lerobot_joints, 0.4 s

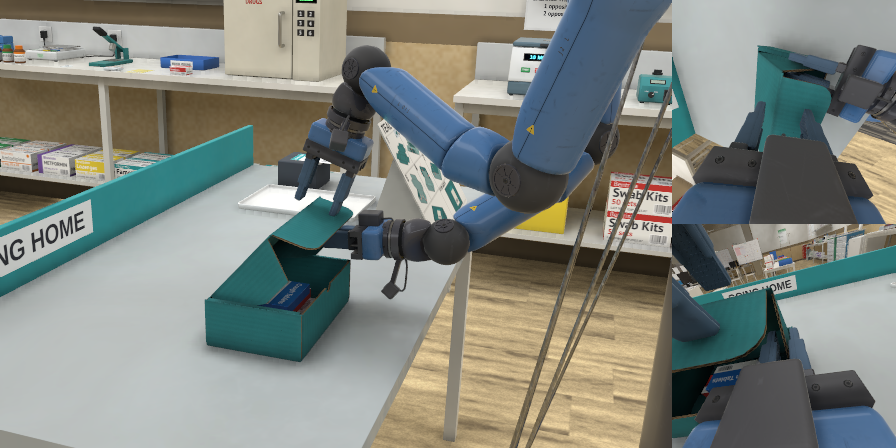R joints -35 -13 81 -105 -47 118, 491 -121 119, 98 -18 -9, -18 -98 -3, 18. L joints -39 14 101 -10 -98 -62, 482 -67 201, 32 -5 -95, -94 14 -33, 52. Torso joints 771. Base. Camera 274 1101 546, 14 -94 -31, -99 -16 2
{"right_j1.pos": -34.9, "right_j2.pos": -13.0, "right_j3.pos": 80.9, "right_j4.pos": -104.6, "right_j5.pos": -46.8, "right_j6.pos": 117.8, "right_grip.pos": 19, "left_j1.pos": -39.4, "left_j2.pos": 14.1, "left_j3.pos": 100.7, "left_j4.pos": -9.7, "left_j5.pos": -98.2, "left_j6.pos": -61.8, "left_grip.pos": 55, "t1.pos": 771.1, "forward.pos": 0.0, "left.pos": 0.0, "turn_left.pos": 0.0}

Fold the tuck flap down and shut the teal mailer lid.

{"right_j1.pos": -38.9, "right_j2.pos": -17.0, "right_j3.pos": 84.6, "right_j4.pos": -103.5, "right_j5.pos": -49.0, "right_j6.pos": 116.2, "right_grip.pos": 19, "left_j1.pos": -39.5, "left_j2.pos": 14.0, "left_j3.pos": 100.7, "left_j4.pos": -9.7, "left_j5.pos": -98.1, "left_j6.pos": -61.8, "left_grip.pos": 55, "t1.pos": 771.1, "forward.pos": 0.1, "left.pos": 0.1, "turn_left.pos": 0.0}
